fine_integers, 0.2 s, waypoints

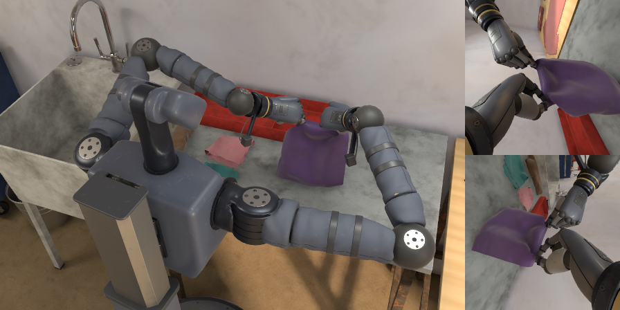R 499 -273 253, 71 -1 -71, -1 100 -3, 0, tips 17 41 123, 21 55 125, 7 45 63, -10 43 56, -22 42 51. L 501 -144 232, 70 -1 -71, -14 98 -15, 0, tips 16 -41 122, 16 -55 124, 7 -45 63, -10 -43 56, -22 -42 51. Base. Camera -539 -555 1141, 62 38 -68, 48 -88 -6
49945,-27270,25256,-312,23554,-312,0,1712,4062,12310,2056,5454,12495,672,4507,6263,-1017,4284,5613,-2200,4169,5085,50064,-14373,23177,-2417,23503,-1068,0,1552,-4069,12228,1638,-5486,12367,650,-4497,6266,-1003,-4274,5568,-2192,-4173,5082,0,0,0

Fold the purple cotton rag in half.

51780,-28549,23256,-322,23551,-298,0,1717,5599,11718,1947,3872,11742,672,4510,6254,-1067,4242,5573,-2161,4167,5076,51898,-15652,21177,-2434,23415,-1114,0,1680,-5200,11747,1845,-4079,11753,643,-4491,6342,-958,-4156,5649,-2152,-4173,5077,17,0,0
